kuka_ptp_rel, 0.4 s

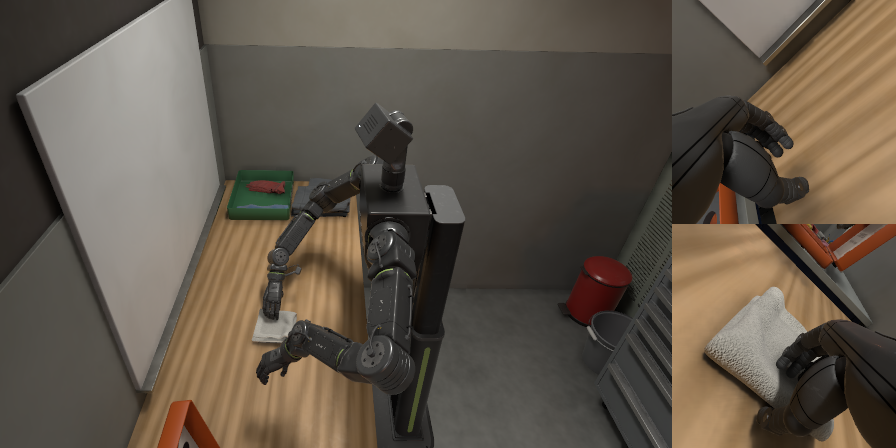R joints 39 37 -82 85 96 -30 -64, 411 -49 22, 2 17 -98, 10 98 18, 40, tips 12 13 104, 18 65 105, 3 65 105, -11 66 102, -23 68 92. L joints 46 85 -86 132 17 -48 78, 378 309 163, -1 0 -100, -100 -1 1, 30, tips 13 -18 104, 17 -61 105, 3 -61 105, -11 -61 102, -23 -62 92. Torso joints 860. Base. Camera 240 1085 1254, -2 -81 -59, -100 1 2

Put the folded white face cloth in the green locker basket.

R: GRIP(33.7)
R: SET_thumb({thumb_x 0.0, thumb_y 5.2, thumb_z 0.0})
R: SET_index({index_x -0.1, index_y -5.3, index_z -0.1})
R: SET_middle({middle_x 0.6, middle_y -5.2, middle_z -0.6})
R: SET_ring({ring_x 0.0, ring_y -4.9, ring_z 0.0})
R: SET_little({little_x 0.0, little_y -5.8, little_z 0.0})
L: GRIP(30.7)
